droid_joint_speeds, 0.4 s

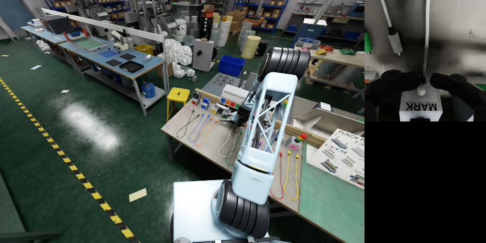R joints 24 47 -3 107 14 9 -95, 704 -312 42, 27 -12 -96, 56 82 5, 12, tips 0 -19 157, 30 123 158, 0 17 160, -30 122 159. Torso joints 544. Base. Camera 18 200 902, 65 -3 -76, -5 -100 0

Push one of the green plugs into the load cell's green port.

[0.01, -0.13, 0.01, 0.15, -0.02, -0.01, 0.00, 0.90, 0.000, 0.000, 0.000, 0.000, 0.000, 0.000, 0.000, 0.000, 0.000, 0.000, 0.000, 0.000, 0.000, 0.000, 0.000, 0.000]
